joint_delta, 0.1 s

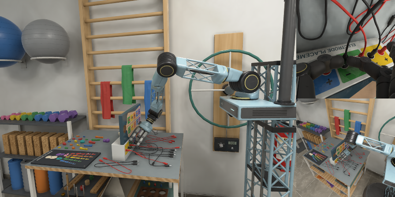R joints -15 72 -43 107 -58 -66 -10, 775 -98 868, 53 37 -76, -3 91 41, 4, tips 0 -15 158, 30 94 177, 0 12 161, -30 94 176. Torso joints 665. Camera 542 1211 1394, 10 -98 -15, -99 -10 -4

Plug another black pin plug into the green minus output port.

R500501501497500502502496t500510493i500501499m500485491r500500500
